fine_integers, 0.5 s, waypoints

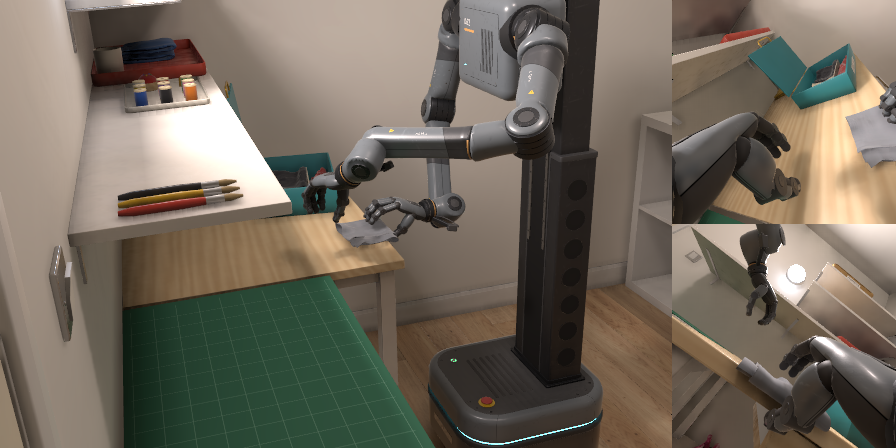R 408 -13 789, 84 5 -53, 53 3 85, 61, tips 17 8 123, 27 85 124, 6 86 124, -16 86 121. L 582 125 918, 12 -23 -97, -48 84 -26, 40, tips 17 -18 124, 26 -75 125, 6 -75 124, -15 -76 121. Base. Camera 979 1785 1581, -22 -90 -38, -96 27 -6
40795,-1326,78937,15658,16691,9231,6125,1650,773,12332,2709,8541,12420,560,8554,12449,-1612,8642,12121,58161,12477,91831,-7866,29525,-3877,4019,1690,-1846,12372,2607,-7480,12473,560,-7550,12448,-1514,-7564,12130,0,0,0

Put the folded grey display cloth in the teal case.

40499,-1330,79194,15658,16693,9228,5091,1702,1438,12333,2689,7931,12419,560,8099,12451,-1553,8040,12121,58182,12451,91817,-7866,29525,-3878,4038,1698,-1791,12370,2625,-7465,12474,560,-7524,12451,-1524,-7570,12129,1,0,-1
